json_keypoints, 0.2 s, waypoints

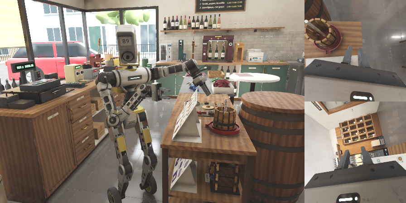R 489 12 327, 98 18 1, 1 2 -100, 35. L 588 250 316, 49 28 -83, 49 -87 0, 20. Base. Camera 1460 -749 645, -80 53 -28, 56 83 -2
{"right": {"points": [370.8, -9.1, 325.9, 488.7, 11.9, 354.7, 489.0, 12.9, 299.3]}, "left": {"points": [529.3, 216.6, 414.6, 598.2, 232.4, 315.7, 578.6, 266.9, 315.5]}, "base": [0.0, 0.0, 0.000]}

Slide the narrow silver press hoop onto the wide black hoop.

{"right": {"points": [370.6, -9.5, 326.0, 488.4, 11.7, 354.8, 488.8, 12.7, 299.4]}, "left": {"points": [529.3, 216.3, 414.7, 598.1, 232.3, 315.7, 578.5, 266.8, 315.6]}, "base": [0.0, 0.0, 0.122]}
